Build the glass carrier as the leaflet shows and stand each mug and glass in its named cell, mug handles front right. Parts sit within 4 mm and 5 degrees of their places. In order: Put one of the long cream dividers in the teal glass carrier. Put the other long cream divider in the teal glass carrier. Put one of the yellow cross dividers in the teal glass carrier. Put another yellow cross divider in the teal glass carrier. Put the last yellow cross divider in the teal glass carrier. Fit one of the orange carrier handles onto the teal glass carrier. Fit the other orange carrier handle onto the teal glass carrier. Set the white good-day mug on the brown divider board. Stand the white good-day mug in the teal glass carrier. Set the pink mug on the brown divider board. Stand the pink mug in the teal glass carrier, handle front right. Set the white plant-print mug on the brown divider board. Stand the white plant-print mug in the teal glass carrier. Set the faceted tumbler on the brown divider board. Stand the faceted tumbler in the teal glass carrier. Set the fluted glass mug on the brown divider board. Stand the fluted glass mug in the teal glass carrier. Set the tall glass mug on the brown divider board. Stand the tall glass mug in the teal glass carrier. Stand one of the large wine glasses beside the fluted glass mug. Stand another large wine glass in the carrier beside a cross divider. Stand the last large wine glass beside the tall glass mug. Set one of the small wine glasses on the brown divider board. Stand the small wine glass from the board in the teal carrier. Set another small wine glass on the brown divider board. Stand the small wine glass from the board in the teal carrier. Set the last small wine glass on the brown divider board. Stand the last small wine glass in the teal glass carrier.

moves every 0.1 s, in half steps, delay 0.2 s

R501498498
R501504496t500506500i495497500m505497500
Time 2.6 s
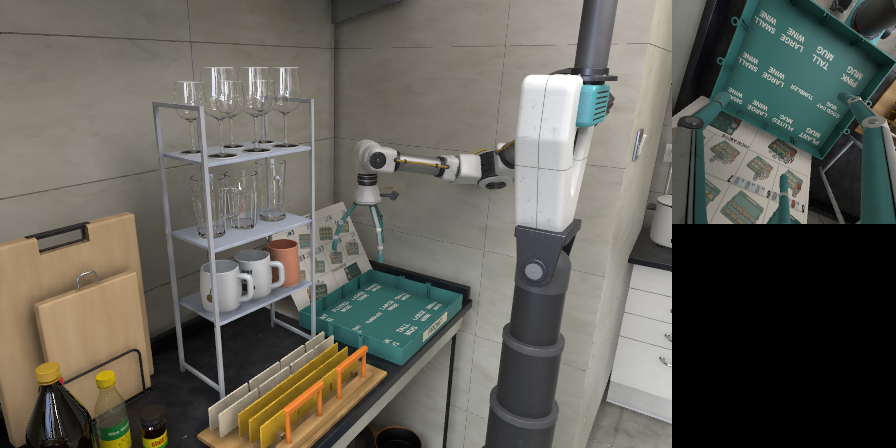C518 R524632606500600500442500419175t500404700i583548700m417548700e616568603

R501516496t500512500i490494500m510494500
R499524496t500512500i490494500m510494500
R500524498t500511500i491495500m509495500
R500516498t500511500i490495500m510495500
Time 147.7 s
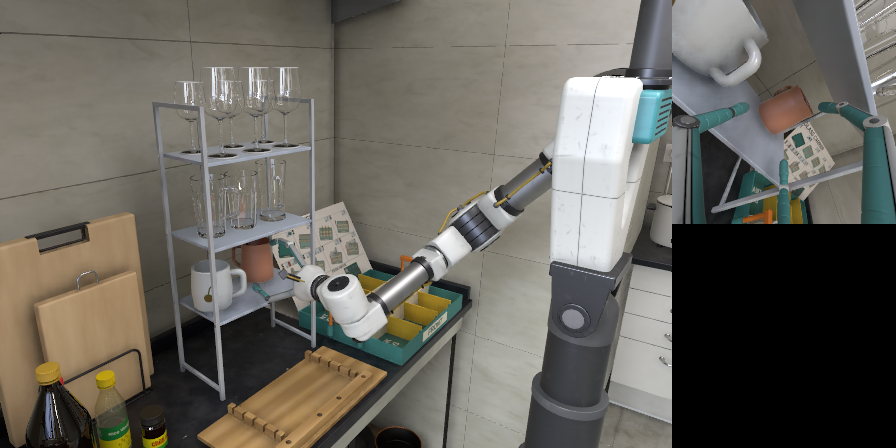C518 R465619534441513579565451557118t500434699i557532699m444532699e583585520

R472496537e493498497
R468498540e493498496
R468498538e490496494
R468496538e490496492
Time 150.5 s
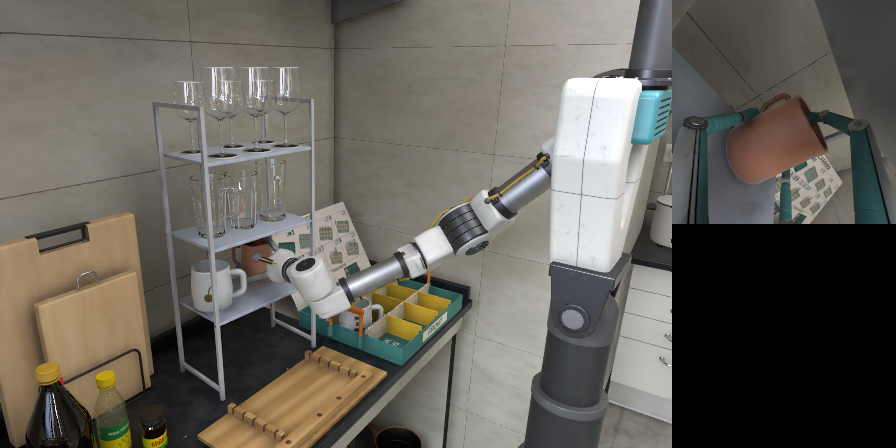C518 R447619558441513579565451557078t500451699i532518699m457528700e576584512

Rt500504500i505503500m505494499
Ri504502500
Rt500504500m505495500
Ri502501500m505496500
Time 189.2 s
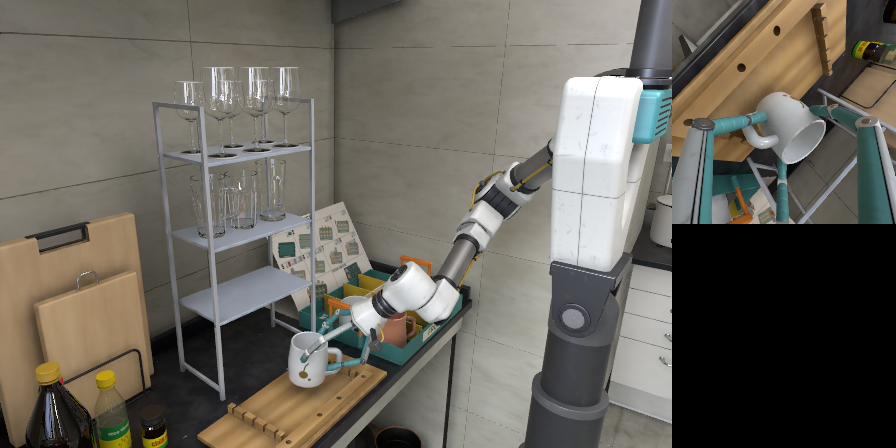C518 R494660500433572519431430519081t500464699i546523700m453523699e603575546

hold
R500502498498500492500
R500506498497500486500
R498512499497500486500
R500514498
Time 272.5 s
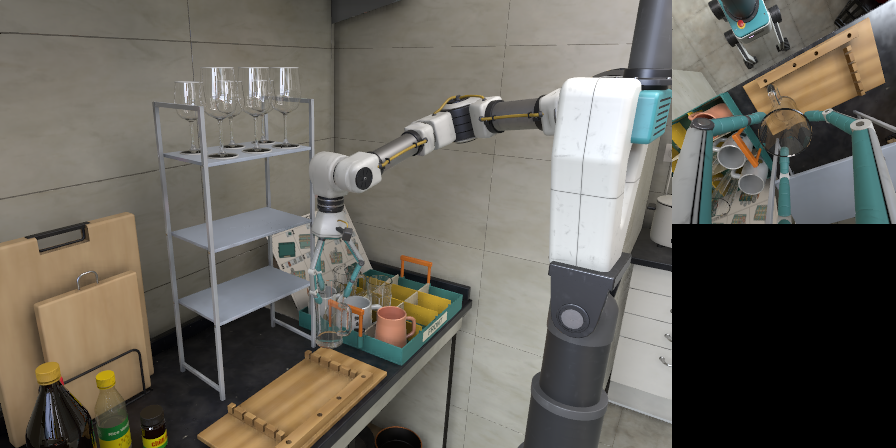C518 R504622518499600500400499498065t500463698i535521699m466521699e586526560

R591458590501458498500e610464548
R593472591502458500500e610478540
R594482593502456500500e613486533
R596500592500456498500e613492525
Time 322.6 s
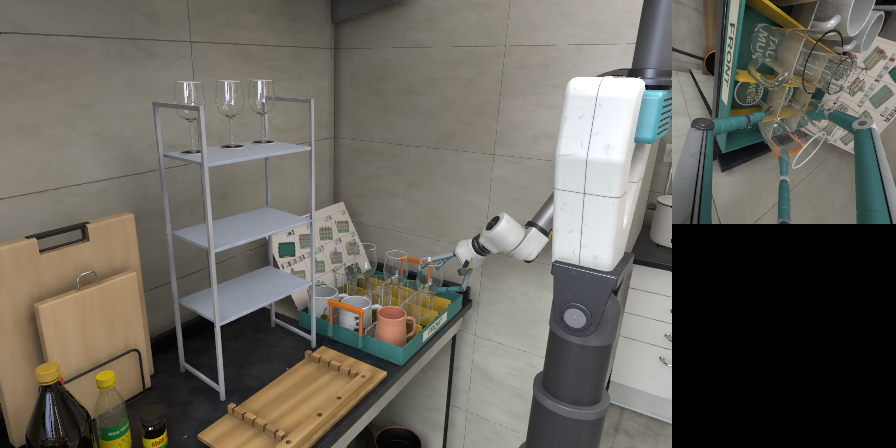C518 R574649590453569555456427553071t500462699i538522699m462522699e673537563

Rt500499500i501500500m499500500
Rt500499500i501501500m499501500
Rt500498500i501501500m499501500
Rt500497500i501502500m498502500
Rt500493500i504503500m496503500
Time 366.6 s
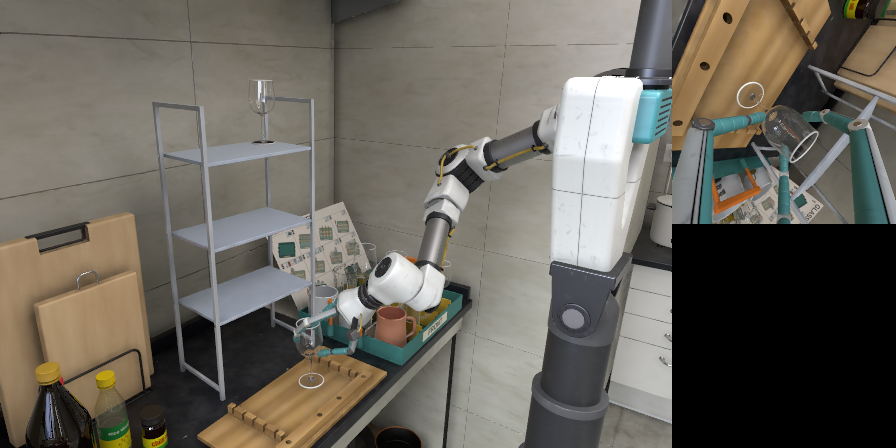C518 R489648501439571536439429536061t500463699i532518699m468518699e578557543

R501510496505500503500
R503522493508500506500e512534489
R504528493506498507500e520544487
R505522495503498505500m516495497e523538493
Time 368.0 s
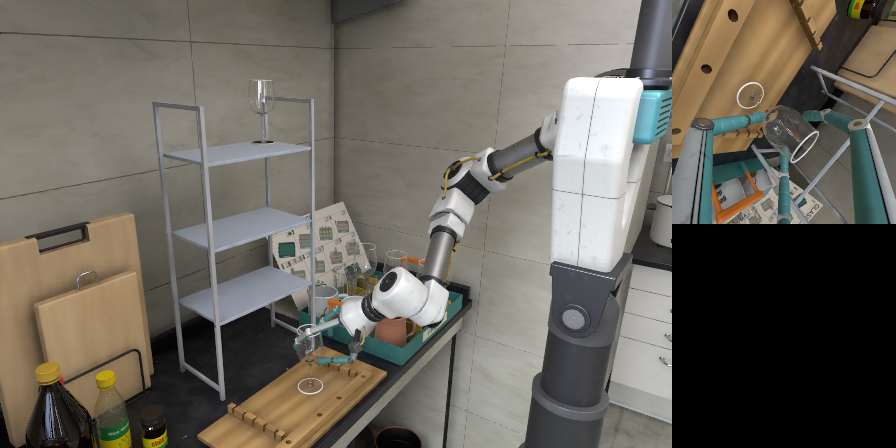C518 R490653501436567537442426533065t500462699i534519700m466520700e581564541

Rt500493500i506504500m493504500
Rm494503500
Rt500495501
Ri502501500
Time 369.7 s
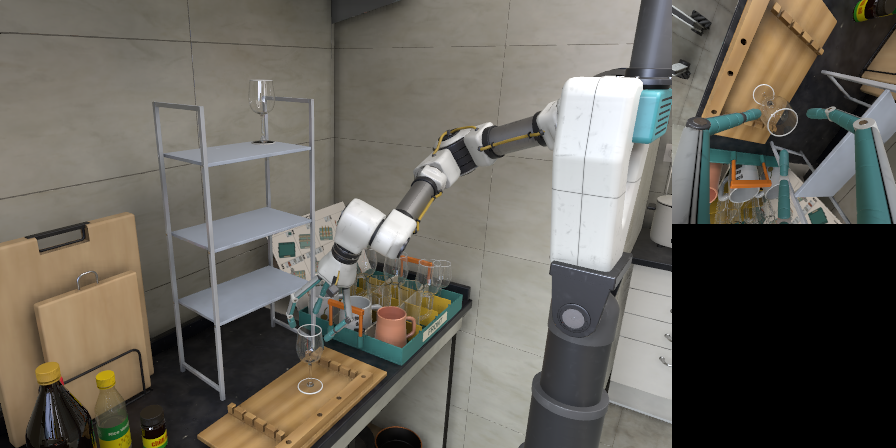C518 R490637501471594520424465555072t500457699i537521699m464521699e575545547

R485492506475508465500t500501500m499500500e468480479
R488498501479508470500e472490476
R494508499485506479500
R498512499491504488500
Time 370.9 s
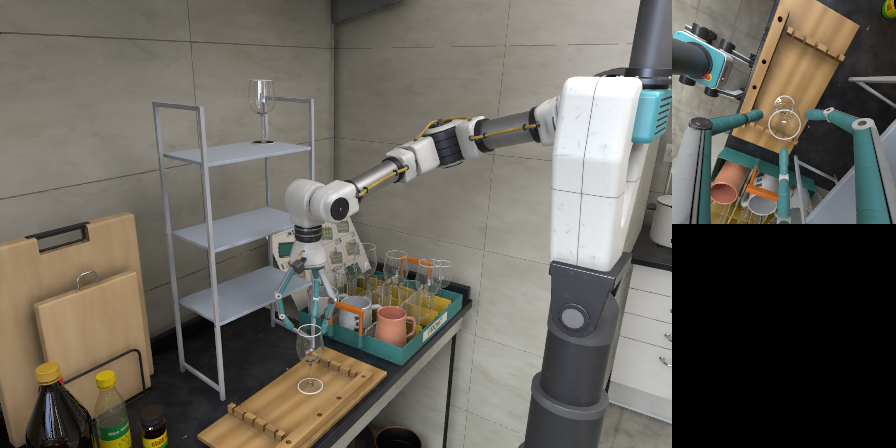C518 R489638501500600500424500565073t500457700i537522699m463521699e568541542

R502540500500498502500
R502536500
R500526498
R500514498
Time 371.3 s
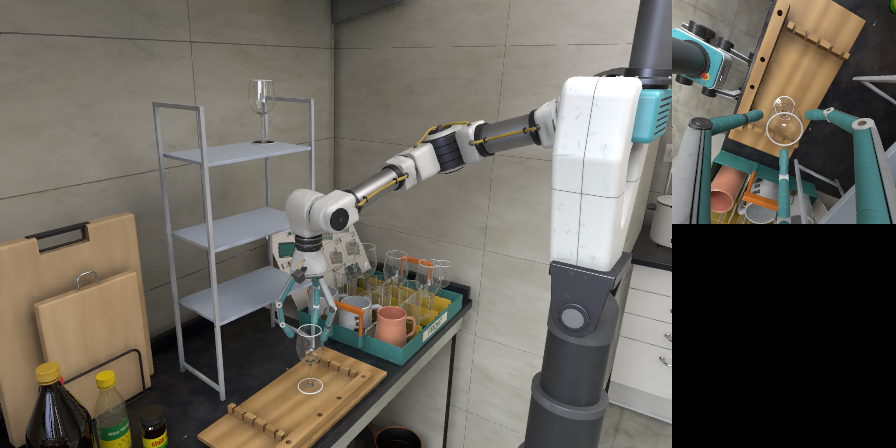C518 R489645502500600500424500565073t500457700i537522699m463521699e568545541

hold
R501500498
Rt500503500i498499500m502499500
Rt500505500i496497500m504498500
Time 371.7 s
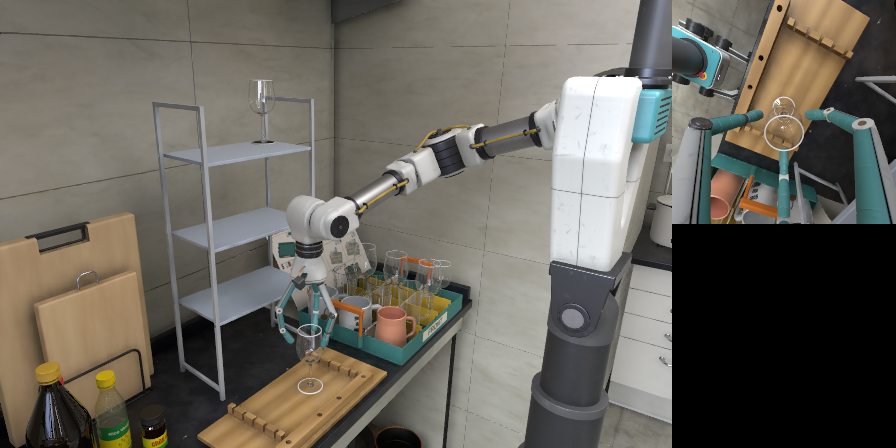C518 R489647502500600500423500564072t500458700i537522699m463521699e568546540

Rt500505500m504498500
Rt500505500i496498500m504498500
Rt500505500i496498500m504498500
Rt500505500i496498500m504498500
Rt500505500i496498500m504497500
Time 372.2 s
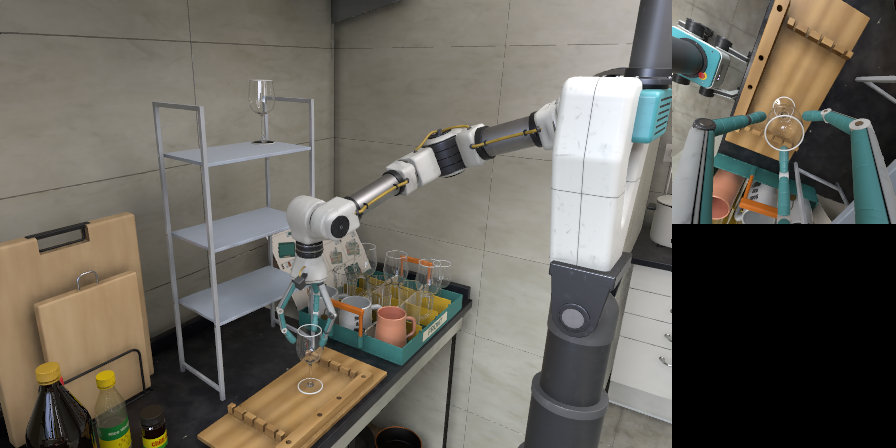C518 R489647502500600500423500564061t500464700i533519699m467519699e568546540

Rt500501500i496498500m504497500
Rt500502500i498499500m502499500
Rt500507498i493496498m507496498
Rt500511497i488493497m512493497
Rt500512497i486491497m514492496
hold
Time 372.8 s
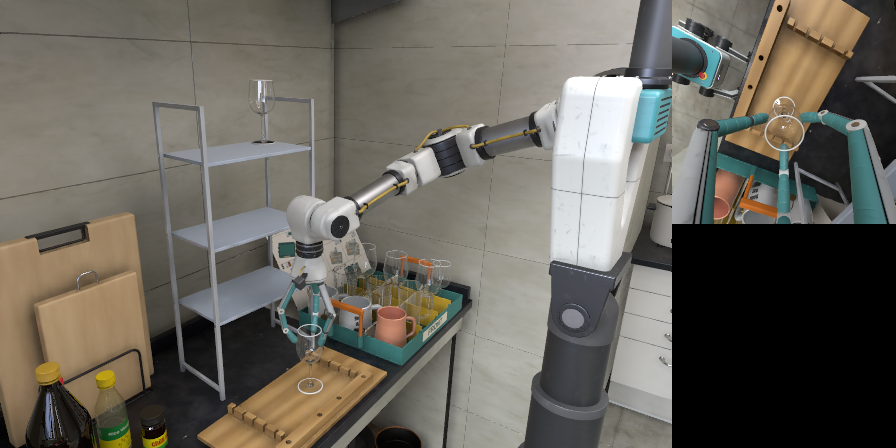C518 R489647502500600500424500564053t500468699i529517699m471517699e568546540

hold
R501478498
R502456500
R506422507e506454527
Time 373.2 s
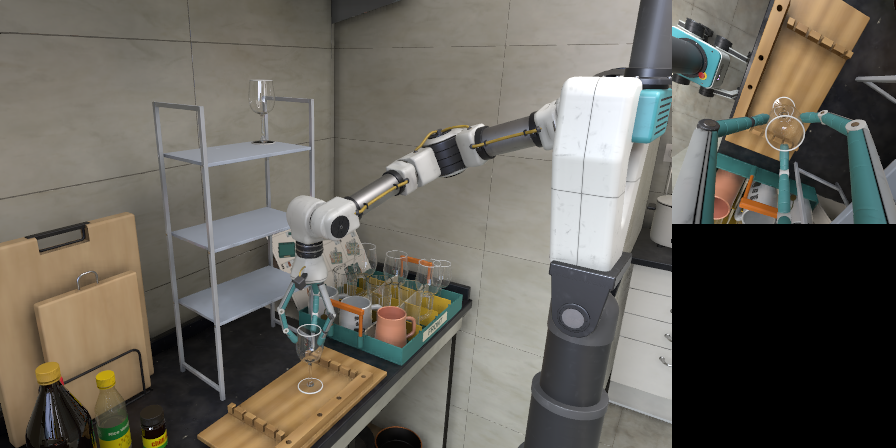C518 R489647502500600500424500564052t500469699i529517699m472517699e568546540

R515402519
R530402550
R547420579
R560436599
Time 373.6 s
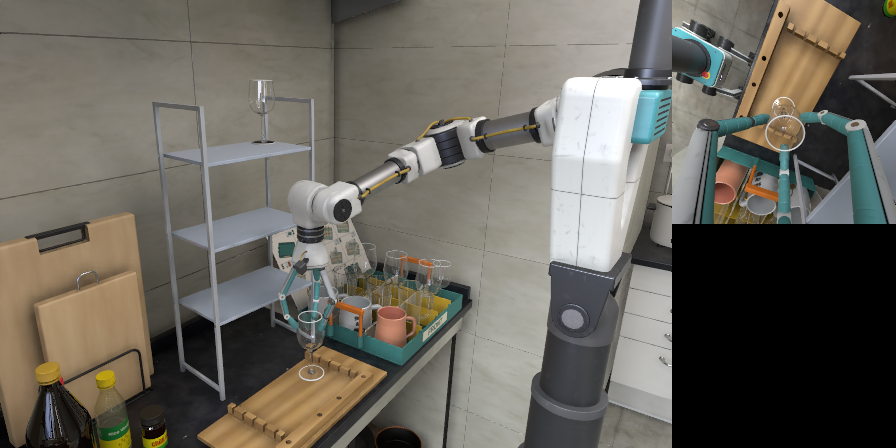C518 R490634504499600500423499564052t500469699i529517699m472517699e571538547

R564442604e579460566
R564444606e582458561
R564444604e580460553
R564444606e583462548
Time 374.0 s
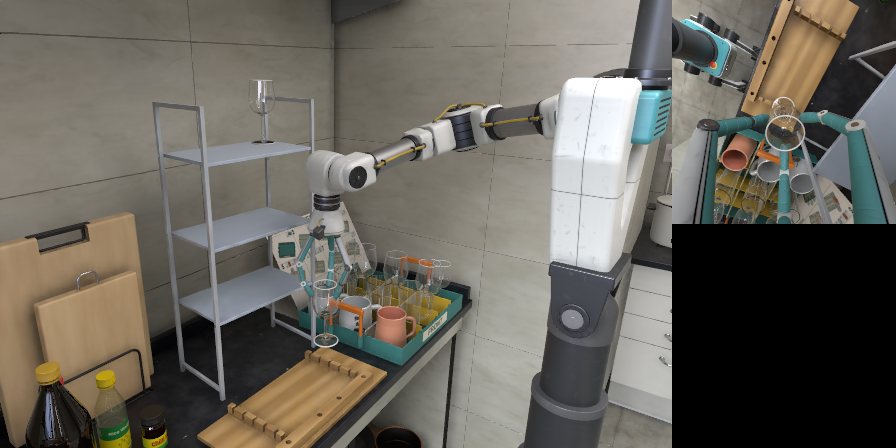C518 R500622522499600500423499564052t500469699i529517699m472517699e586531559

R564444606
R564446606t500510498i486492496m513491497
R564450606
R565452608
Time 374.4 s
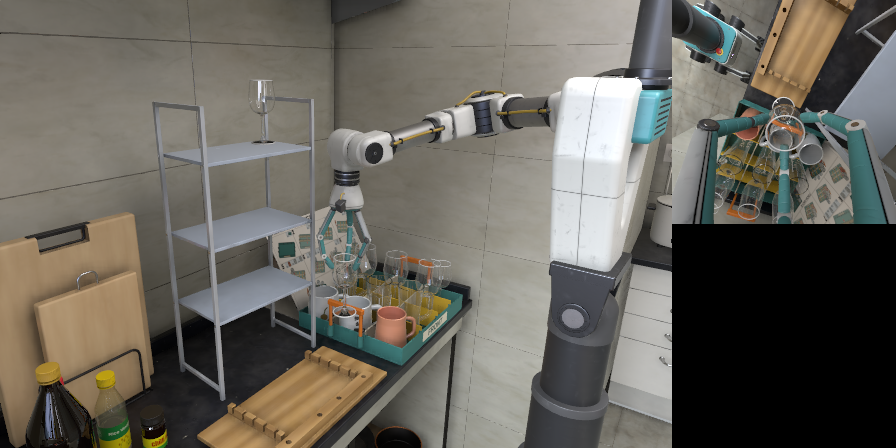C518 R511613541499600500423499564052t500469699i529517699m472517699e601524567

R565456608e579472522
R567458610
R567462610
R567466612
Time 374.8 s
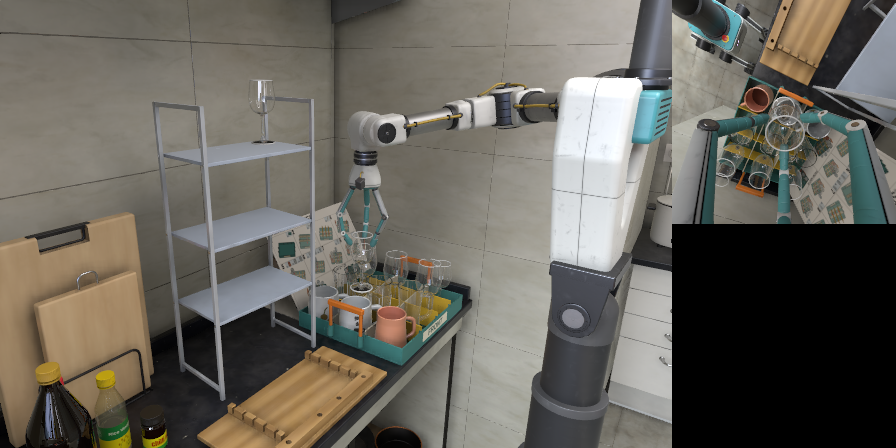C518 R523605561499600500423499564052t500469699i529517699m471517699e616520572

R567468612
R568472613e555486506
R568474613e550486503
R568476613e546488502
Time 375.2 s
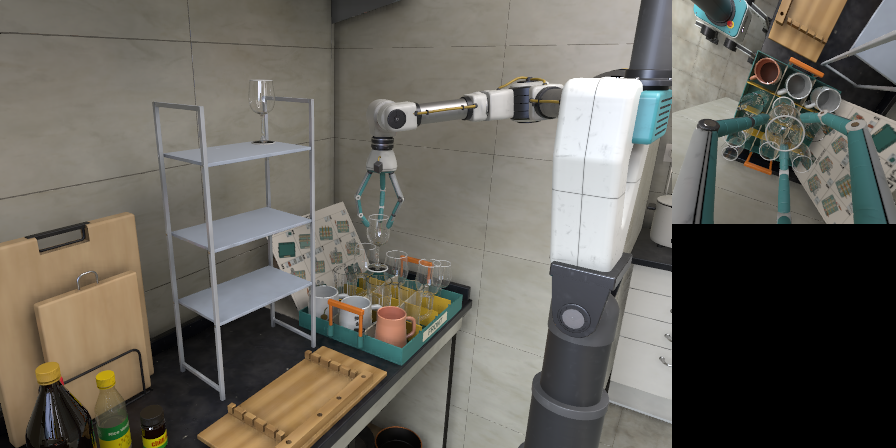C518 R536599584499600500424500564052t500469699i529517699m471517699e628517573

R567476612e537494500
R568478613e531496499
R567478612e520496499
R569488611e511500502
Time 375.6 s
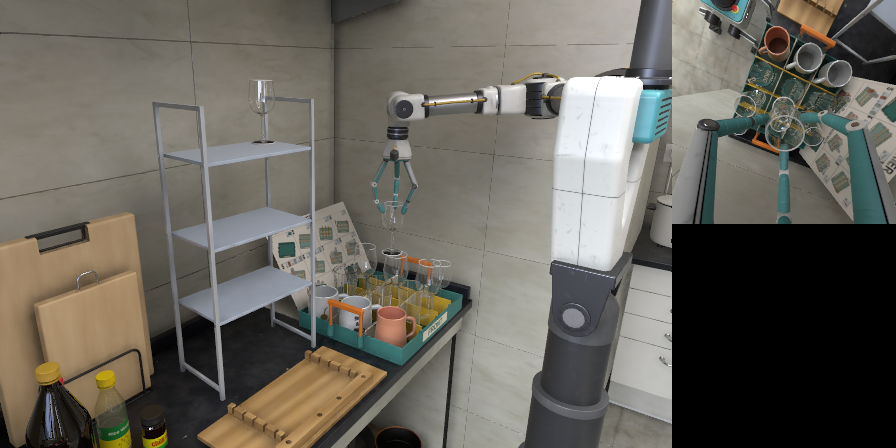C518 R547596602499600500423500564052t500469699i529517699m471517699e635516574

R564504604e502506500
R550546581e496522499
R530586550e485534499
R515618519
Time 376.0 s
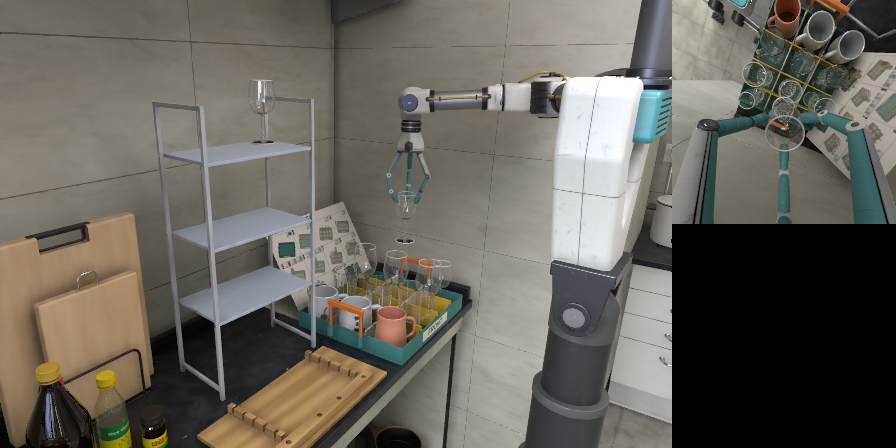C518 R558596622499600499424500564052t500469699i529517699m471517699e637516574

R505626503
R501622496
R501612496
R501584496
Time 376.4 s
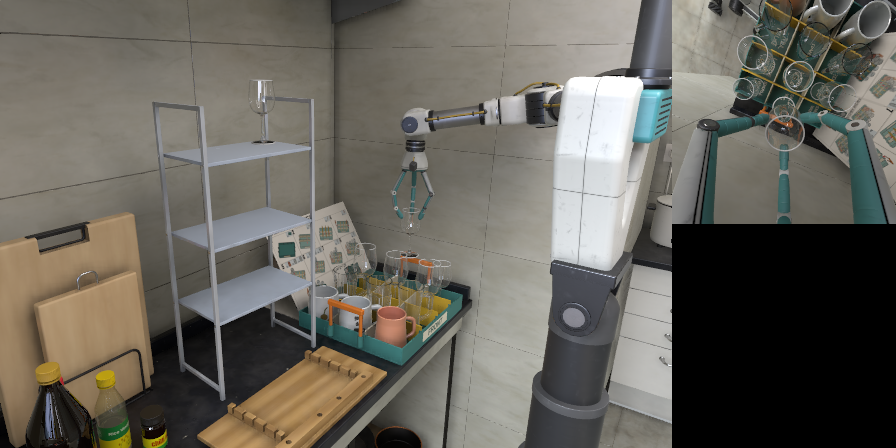C518 R561616627500600500423500564052t500469699i529517699m471517699e634525573

R499558496
R499526496
R501510496
hold
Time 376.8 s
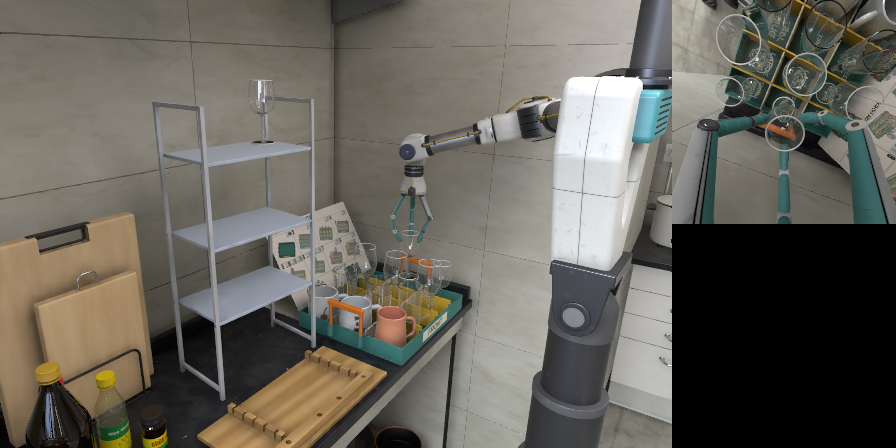C518 R561632627500600500424500564052t500469699i529517699m471517699e631530572

R501496496
hold
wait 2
R501494496500498500500e492496500
R501494494
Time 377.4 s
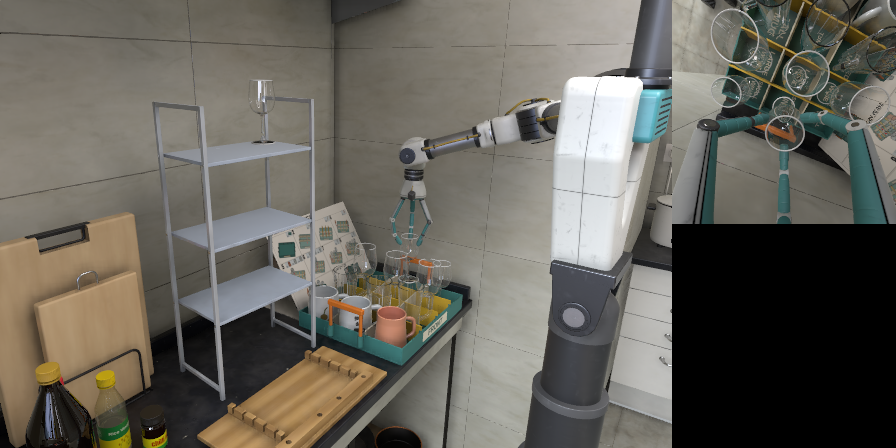C518 R561632627500600500424500564052t500469699i529517699m471517699e631531572

hold
hold
hold
R503506495
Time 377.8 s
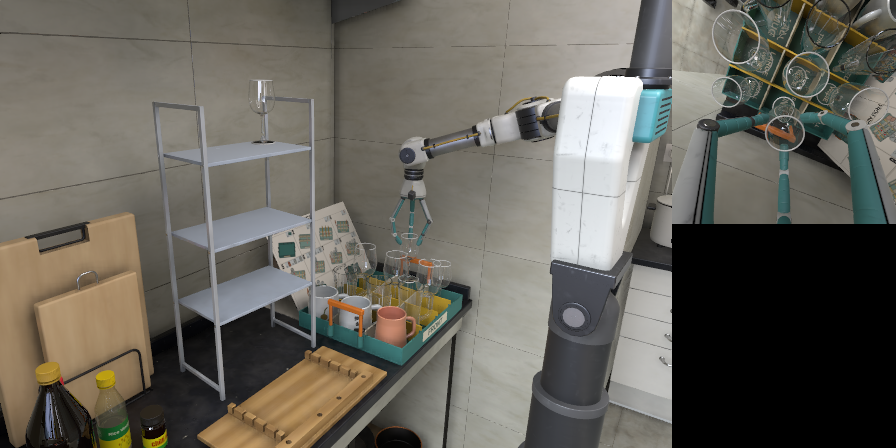C518 R561632627500600500423500564052t500469699i529517699m471517699e631530572

R503520495
R503536495
R501542496
R501546496
R501546496
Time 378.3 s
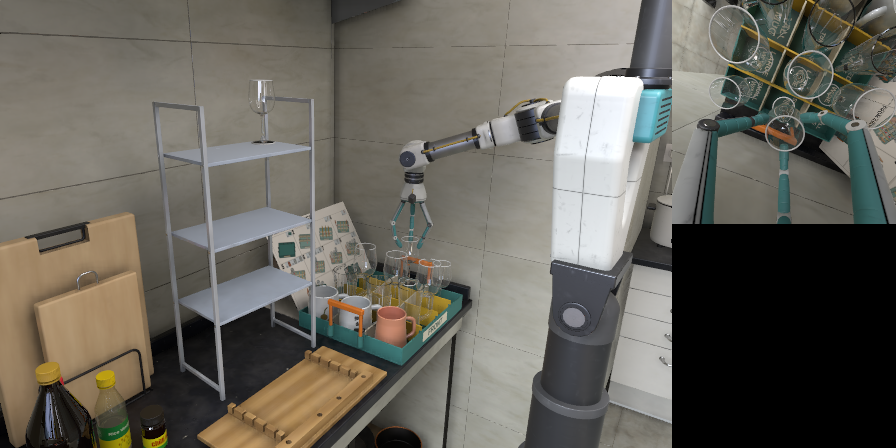C518 R561638627500600500423500564052t500469699i529517699m471517699e629532572

R501538496
R501528496
R501520498
R501516496
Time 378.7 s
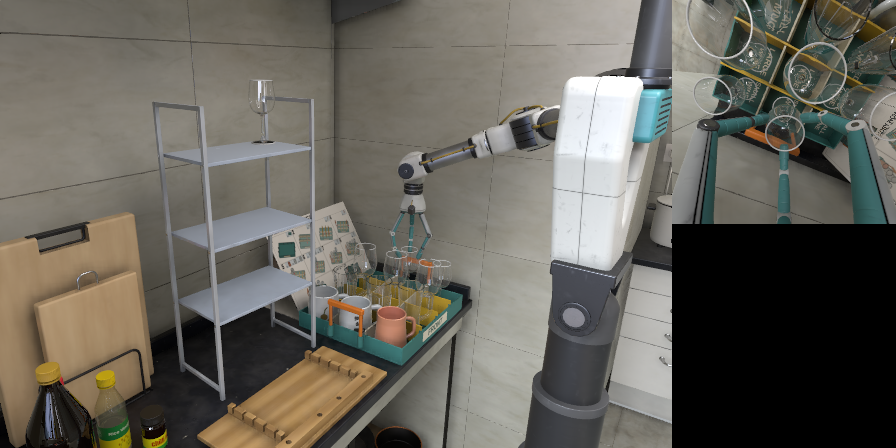C518 R561646627500600500423500564052t500469699i529517699m471517699e627536571

R501510496t500509498i486491496m514492496
Rt500507499i490493498m511494498
Rt500502499i496498499m504498499
Rt500499500i500501500m499500500
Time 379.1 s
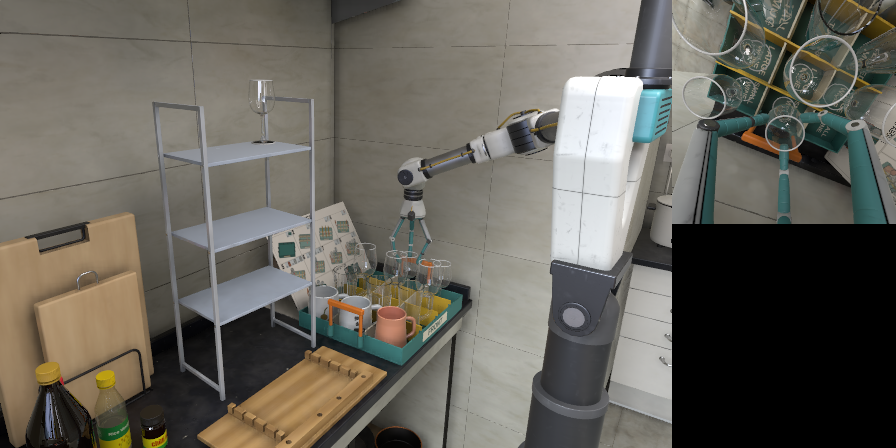C518 R561648627500600500423500564052t500469699i529517699m471517699e626538570

R501496496i501501500m499501500
Rt500499500i501501500m498501500
Rt500498500i502501500m498501500
Rt500493500i505503500m495503500
Rt500492500i505503500m495503500
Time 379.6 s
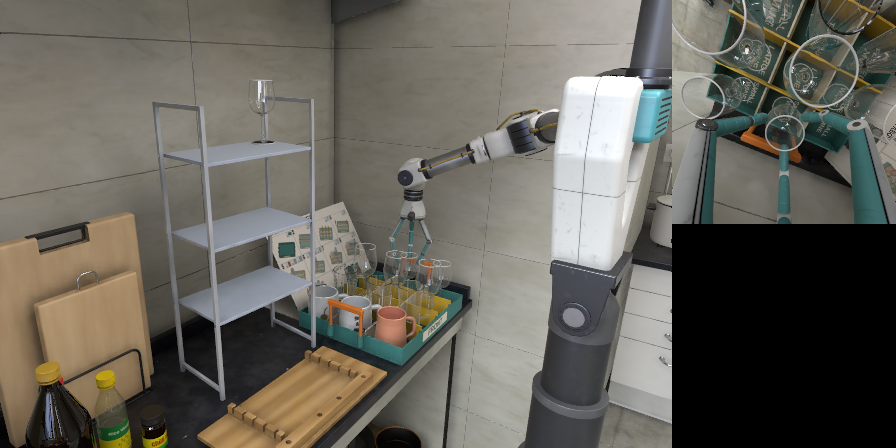C518 R561648627500600500423500564057t500466699i531518699m469518699e626538570

Ri504502500
hold
hold
hold
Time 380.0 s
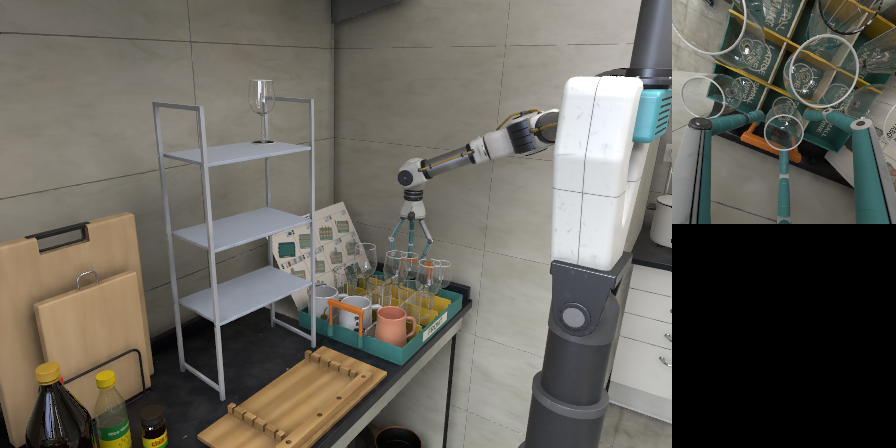C518 R561648627500600500423500564070t500458699i536521699m464521699e626538570

R501476496
R501454496
R501418498e519460510
R503394493t500498500i502501500m498501500
R508378480
R513378458
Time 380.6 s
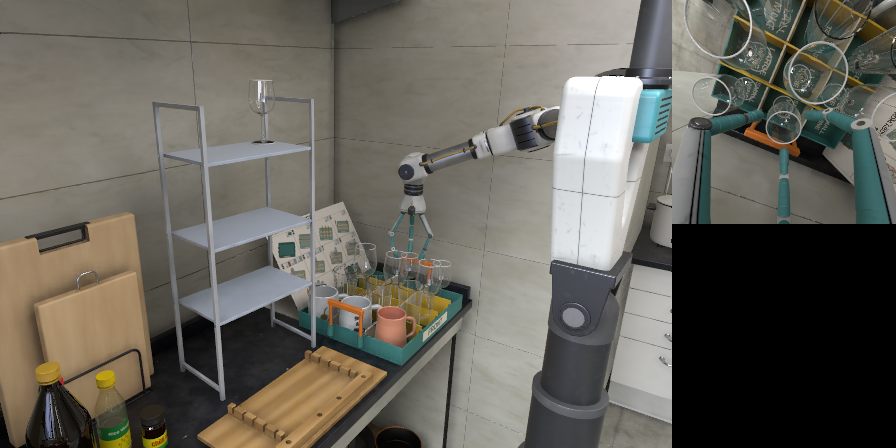C518 R561640627499600500423499564070t500458699i536521699m464521699e630532572

R521388433
R527396415
R528404403e581462493
R522404400500500500500e570462492
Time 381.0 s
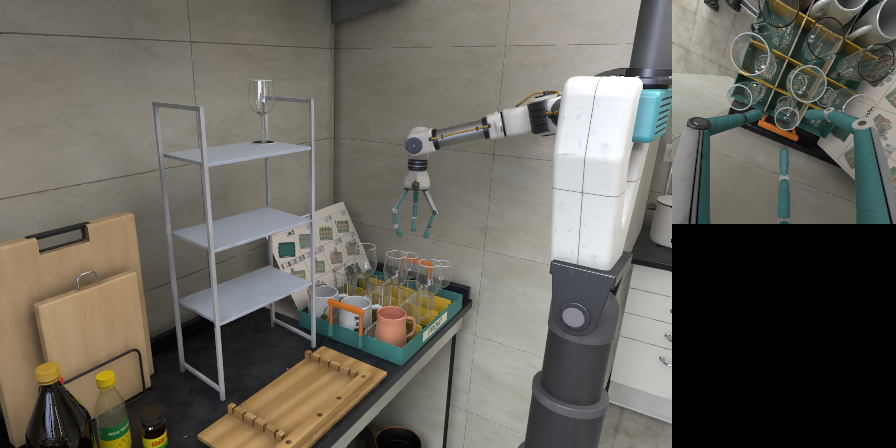C518 R564619619499600501423499564074t500456699i537522699m463522699e644523573

R506402402501500504500
R490400406501498506500
R471400412504498507500
R456398418506498509500
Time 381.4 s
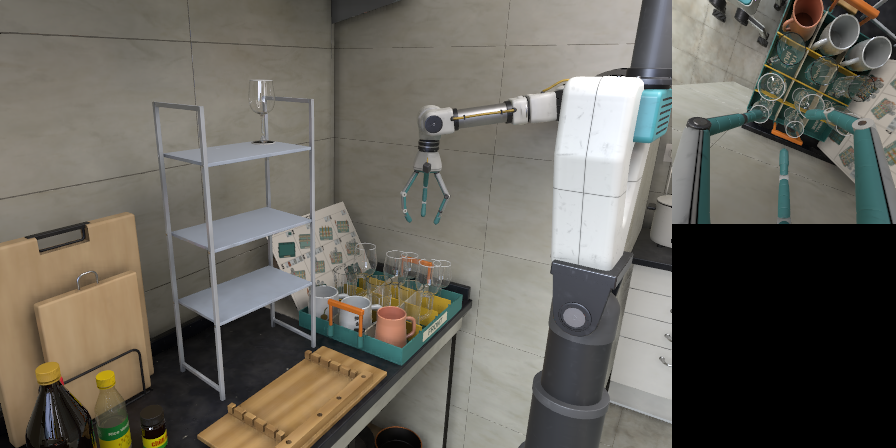C518 R566600601497600502423496564074t500456699i537522699m462522699e656517571

R443400423507498511500
R435400427507496513500
R435402427507496513500e472470504
R435402427507498513500
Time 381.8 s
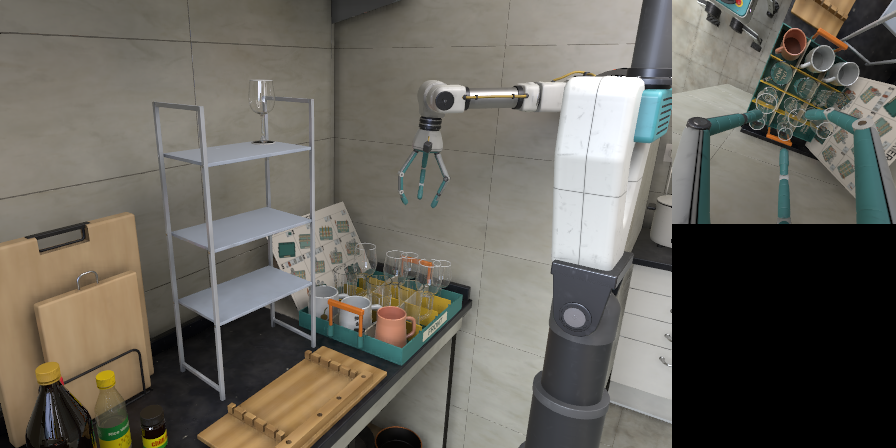C518 R557583588490599507422488562074t500456699i537522699m462522699e655514571

R435402427509498512500
R436404429509496512500
R434402427510496514500
R434402429508496515500
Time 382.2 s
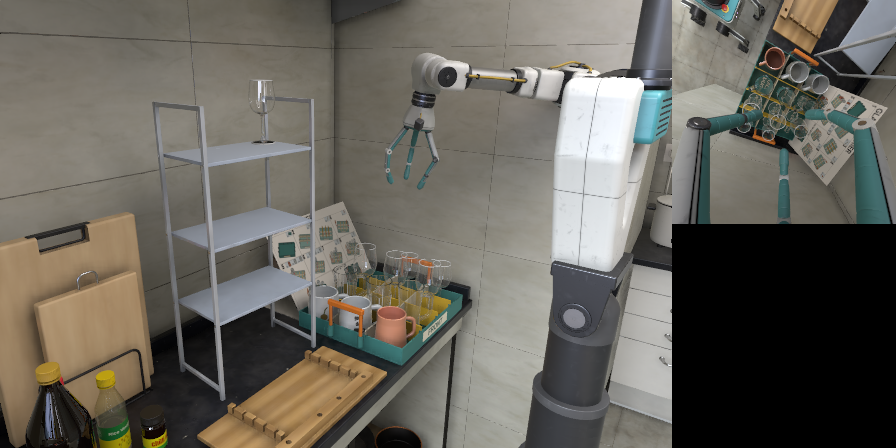C518 R546568577484598512423480560074t500456699i537522699m462522699e648508572

R435402427508498515500
R436402429509498512500e444454497
R436404429509496512500
R434402427510496514500
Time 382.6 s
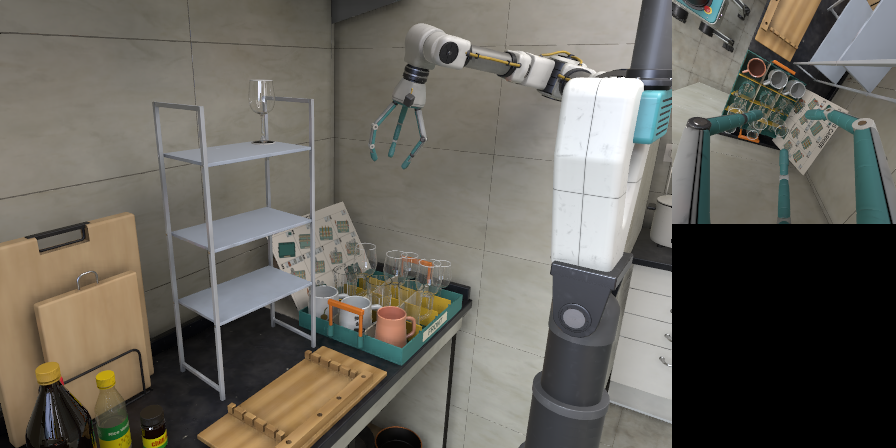C518 R534551566475595516424470557074t500456699i537522699m462522699e637501572

R434404427510496514500
R435404427510498514500
R434404429510498514500
R430406430510496514500e437448476
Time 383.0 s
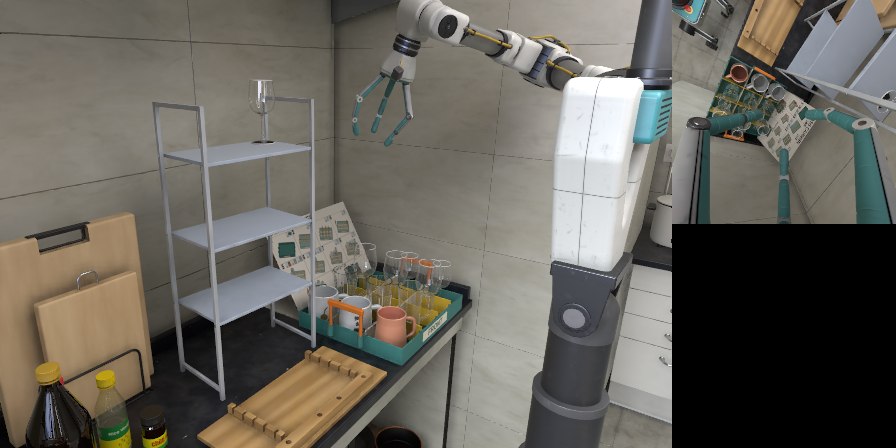C518 R520532552466592522426460553074t500456699i537522699m462522699e625492570

R420412441512494518500
R409422454516494523500
R396440475519494530500
R386458494522492534500
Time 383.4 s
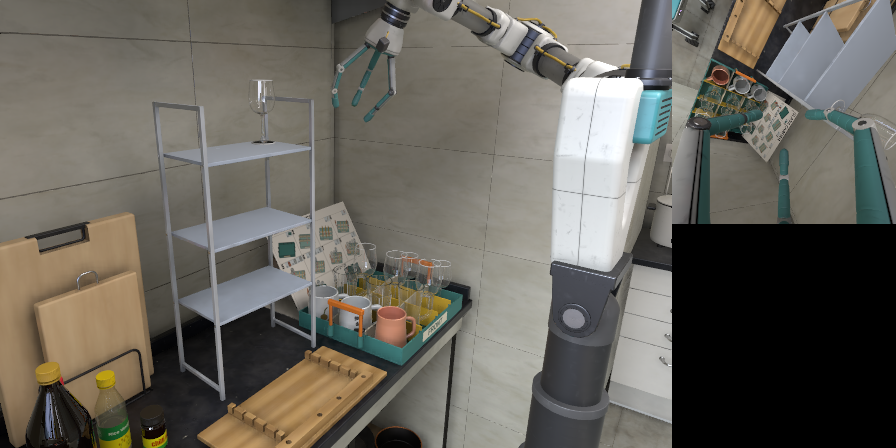C518 R508518543458587526428451549074t500456699i537522699m462522699e612483565

R387474510525492535500
R399484516522492532500e471524499
R423490514519494526500e482520500
R448492508513496520500
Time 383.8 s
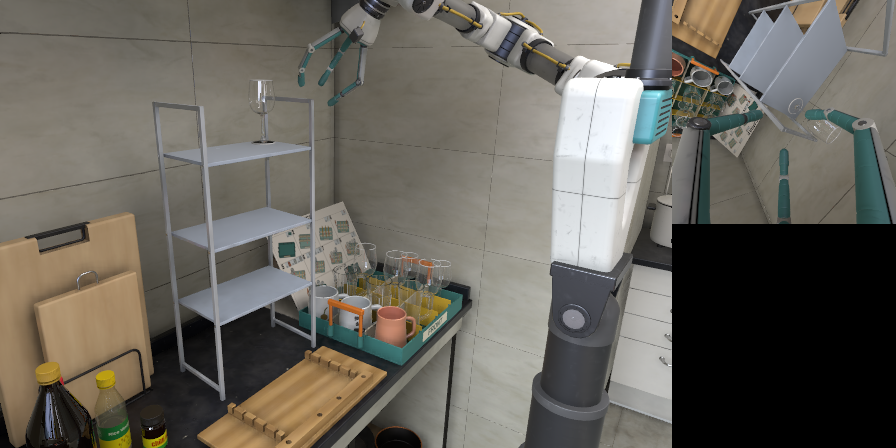C518 R485510544440572535439430537074t500456699i537522699m462522699e603485563

R473494500
hold
hold
hold
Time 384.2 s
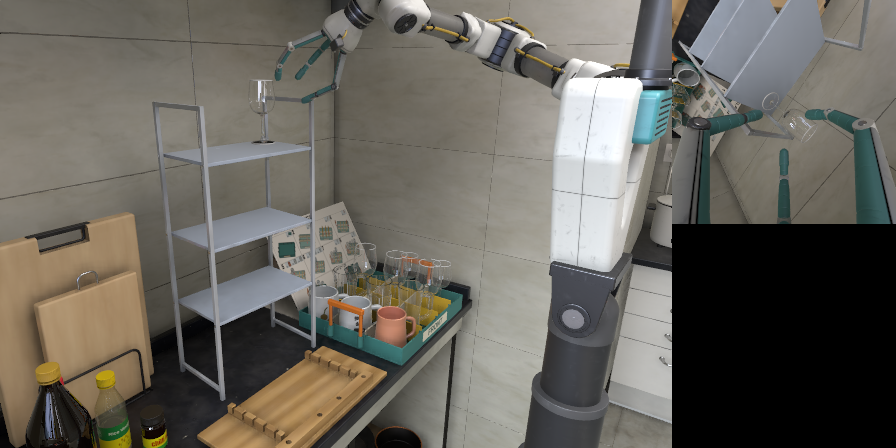C518 R478508545434565538444424532074t500456699i537522699m462522699e601487563

hold
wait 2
R501500496
hold
hold
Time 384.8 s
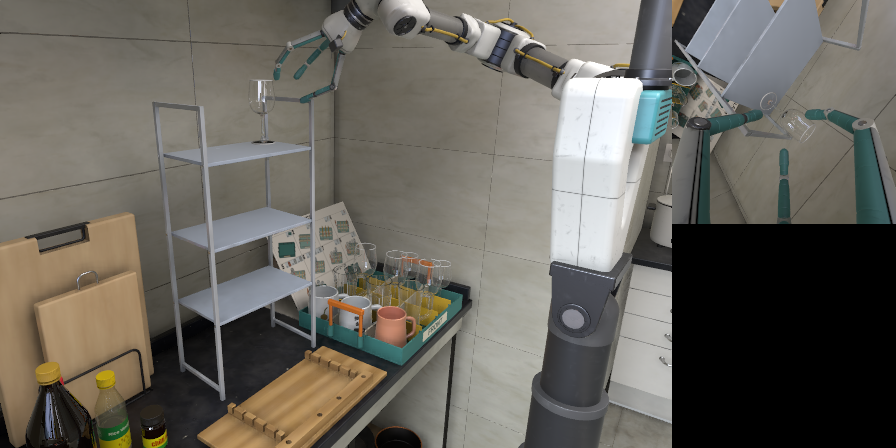C518 R478508545433564538444423532074t500456699i537522699m462522699e601487563

hold
R487502507
R474508519
R459514528
R452516534
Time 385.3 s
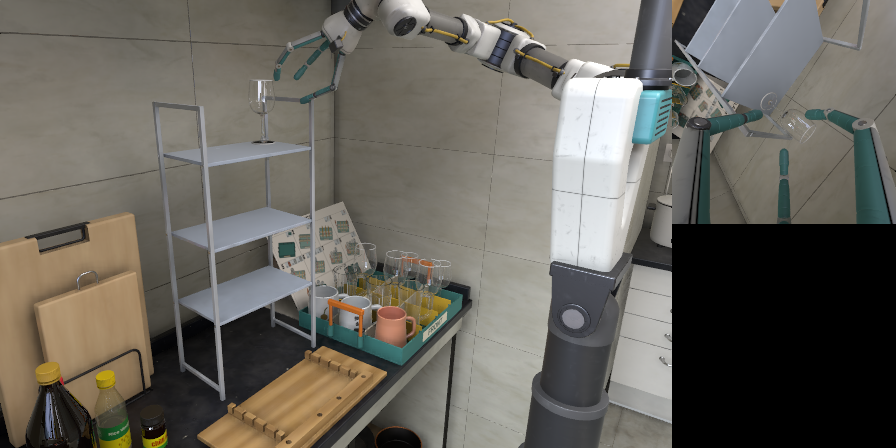C518 R477509546434564538444423532074t500456699i537522699m462522699e600488563

R451516536500502500500
R452516534
R457514529e480510494
R462514523502500501500
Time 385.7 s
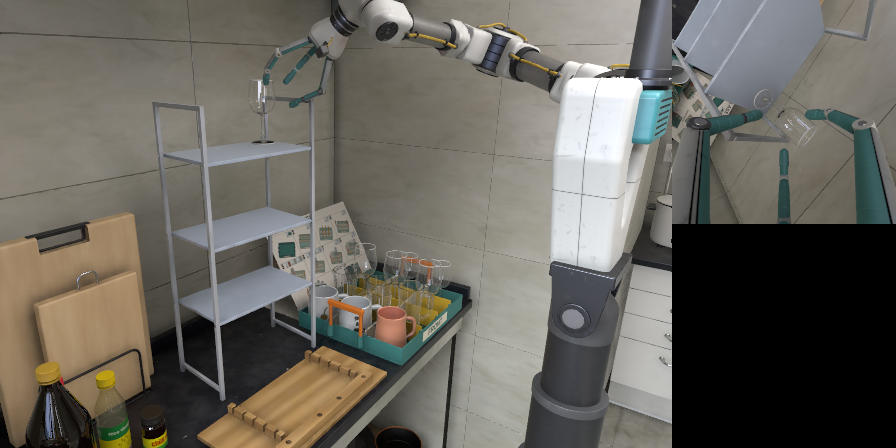C518 R468512553434565538444424533074t500456699i537522699m462522699e595490562

R466512520
R469512518
R473510515
R476510512
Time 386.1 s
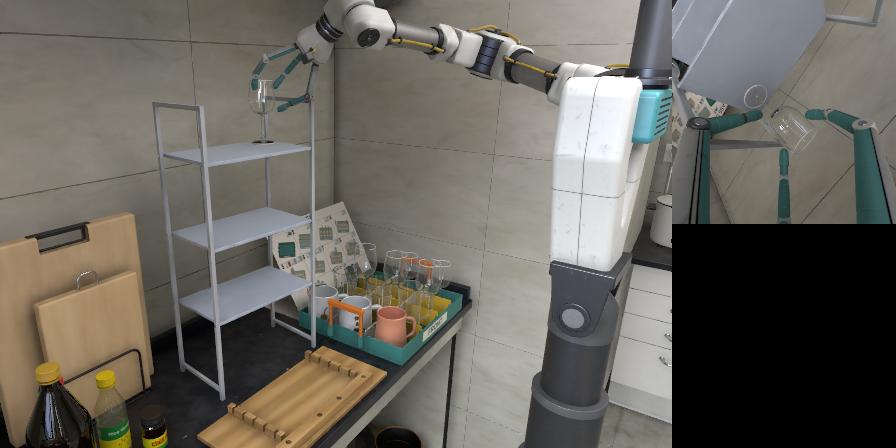C518 R461515558434564539444423532074t500456699i537522699m462522699e592492560

R485506506
hold
hold
Rt500502500i498499500m502499500
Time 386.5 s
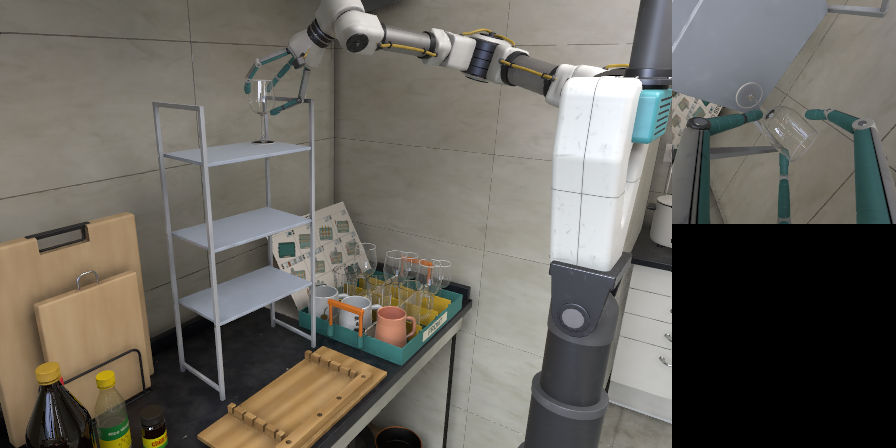C518 R457517561434564539444423532074t500456699i537522699m462522699e590493560

Rt500505500i496498500m504498500
hold
Rt500504500i496498500m504498500
Rt500504500i496497500m504497500
Rt500499500m500499500
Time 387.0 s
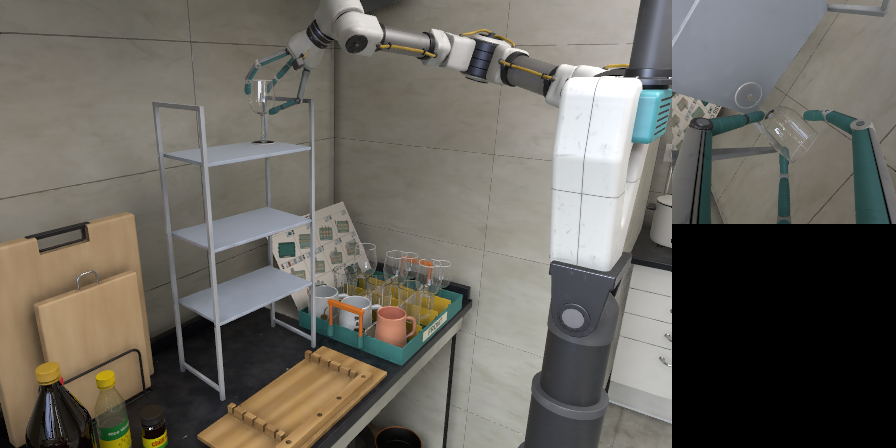C518 R457517561434564539445423532066t500461699i534520699m466520699e590493560

Rt500501500i498499500m502498500
Rt500506499i493496499m508495499
Rt500512498i488493497m514493497
Rt500512498i486492497m515492497
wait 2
